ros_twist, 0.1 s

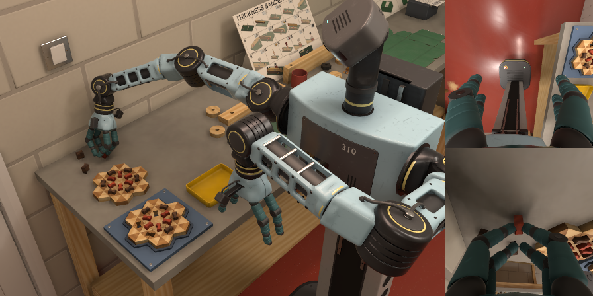R 315 -734 36, 34 11 -93, -31 95 0, 6, tips 19 -11 130, 19 11 131, -19 8 130, -19 -8 130. L 345 -51 245, 0 0 -100, 0 -100 0, 112, tips 19 66 131, 19 -66 131, -19 -66 131, -19 66 131. Base. Camera 880 444 1001, -54 -58 -61, -71 70 -3

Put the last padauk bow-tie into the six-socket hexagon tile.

right_twist: {linear: {x: 0.009, y: 0.053, z: 0.149}, angular: {x: 0.02, y: 0.02, z: 0.09}}
right_gripper: {position: 0.000}
right_thumb: {thumb_x: 0.000, thumb_y: 0.000, thumb_z: 0.000}
right_index: {index_x: 0.000, index_y: 0.000, index_z: 0.000}
right_middle: {middle_x: 0.000, middle_y: 0.000, middle_z: 0.000}
right_ring: {ring_x: 0.000, ring_y: 0.000, ring_z: 0.000}
left_twist: {linear: {x: 0.000, y: 0.000, z: 0.000}, angular: {x: 0.00, y: 0.00, z: 0.00}}
left_gripper: {position: 0.112}
left_thumb: {thumb_x: 0.000, thumb_y: 0.000, thumb_z: 0.000}
left_index: {index_x: 0.000, index_y: 0.000, index_z: 0.000}
left_middle: {middle_x: 0.000, middle_y: 0.000, middle_z: 0.000}
left_ring: {ring_x: 0.000, ring_y: 0.000, ring_z: 0.000}
cmd_vel: {linear: {x: 0.000, y: 0.000}, angular: {z: 0.00}}
